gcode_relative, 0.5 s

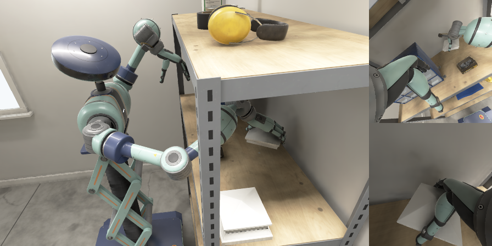R 736 -222 1171, 23 33 -92, 82 -57 0, 96, tips 16 -28 114, 21 120 114, 4 116 119, -12 123 110. L 384 -31 1382, 0 0 -100, -100 0 0, 96, tips 15 12 123, 21 -106 124, 4 -106 125, -13 -107 122. Camera 370 -977 1721, 4 86 -51, 99 -9 -8

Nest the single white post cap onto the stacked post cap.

T1 G91 G1 X-40.7 Y-94.0 Z36.7 A0.1 B-0.3 C-14.8 S96.0
